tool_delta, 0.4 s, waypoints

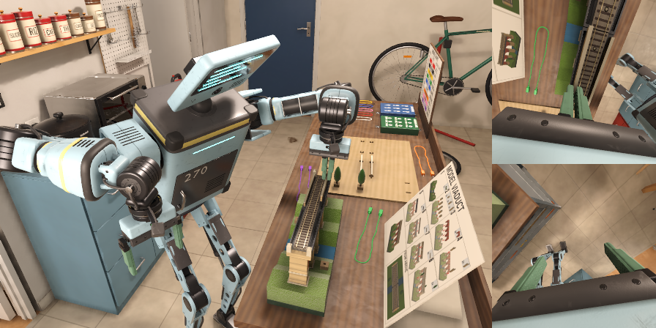R -233 573 625, 0 100 0, -74 0 -67, 110. L 220 565 939, -2 100 2, -94 -3 33, 5. Base. Camera 788, -2 48 88, 100 5 0

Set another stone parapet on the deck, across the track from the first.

R500500500500500500500 L502501505500500500495 B500500500
